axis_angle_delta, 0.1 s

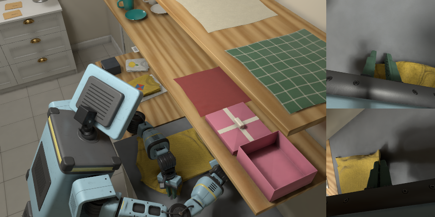R 708 -168 31, 36 58 -73, 12 -80 -59, 2. L 417 -221 40, -2 -31 -95, -56 79 -25, 20. Base. Camera 76 -947 1449, 28 65 -71, 91 -41 -2

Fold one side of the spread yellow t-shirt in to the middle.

right position: 0.0 0.0 0.0; gripper: 0.0
left position: 1.2 0.6 1.0; rotation: -0.01 0.31 0.95 5.8; gripper: 3.0
base: 0.0 0.0 0.0
